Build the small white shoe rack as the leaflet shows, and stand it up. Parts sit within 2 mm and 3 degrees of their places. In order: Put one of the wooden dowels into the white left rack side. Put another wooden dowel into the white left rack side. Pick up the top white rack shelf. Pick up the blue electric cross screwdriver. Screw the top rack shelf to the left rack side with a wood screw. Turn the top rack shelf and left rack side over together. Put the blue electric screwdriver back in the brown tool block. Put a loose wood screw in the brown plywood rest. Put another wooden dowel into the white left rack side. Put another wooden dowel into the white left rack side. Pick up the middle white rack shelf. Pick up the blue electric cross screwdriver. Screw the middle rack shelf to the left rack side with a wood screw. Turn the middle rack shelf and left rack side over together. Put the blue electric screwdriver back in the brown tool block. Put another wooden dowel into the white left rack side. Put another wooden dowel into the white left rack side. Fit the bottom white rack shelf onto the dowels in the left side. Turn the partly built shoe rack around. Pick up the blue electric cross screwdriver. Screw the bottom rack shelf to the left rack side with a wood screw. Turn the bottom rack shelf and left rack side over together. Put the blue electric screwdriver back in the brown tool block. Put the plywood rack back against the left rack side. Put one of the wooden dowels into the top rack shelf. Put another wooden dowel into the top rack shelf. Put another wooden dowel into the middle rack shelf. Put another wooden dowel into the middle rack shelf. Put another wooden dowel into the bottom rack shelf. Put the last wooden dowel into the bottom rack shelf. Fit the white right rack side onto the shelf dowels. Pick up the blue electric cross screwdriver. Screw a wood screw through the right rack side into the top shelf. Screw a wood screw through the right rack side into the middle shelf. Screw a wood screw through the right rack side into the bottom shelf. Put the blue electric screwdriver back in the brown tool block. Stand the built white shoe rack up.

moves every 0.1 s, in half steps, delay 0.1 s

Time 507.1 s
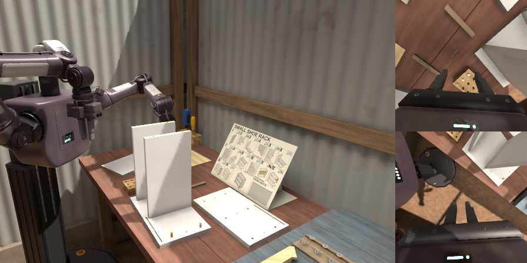C518 R402592498501600499596499472020e346524446 L464654584501600498468499405066e427565646

hold
hold
hold
R496498501
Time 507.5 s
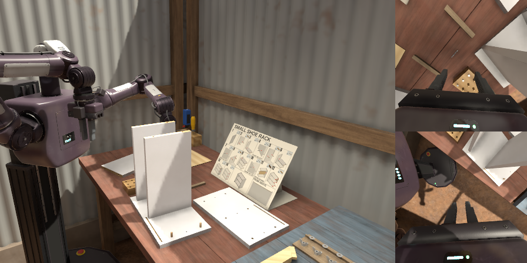C518 R403592498500600499596499472020e346524446 L464654584501600498468499405066e427565646

hold
hold
hold
B500499501
B500498506
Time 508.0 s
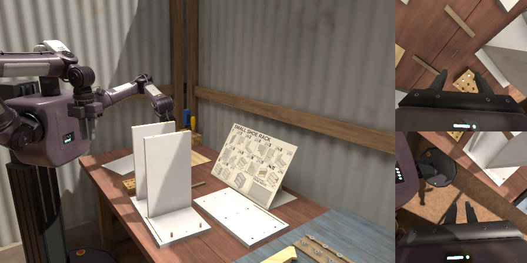C518 R403592499500600499596499472020e346524446 L464654584501600498468499405066e426565646

B499496514
B499493521
B498491528
B498489534
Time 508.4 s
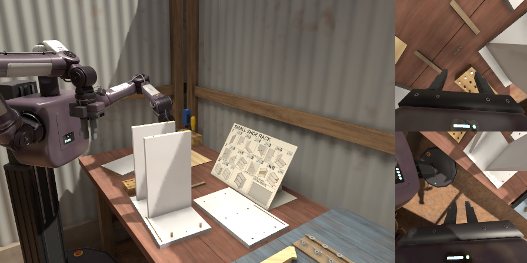C518 R405592500500600499598499478020e351524445 L461654590501600498474499403066e419565648

B498486541
B498484547
R497500496 B498483553
B498481559
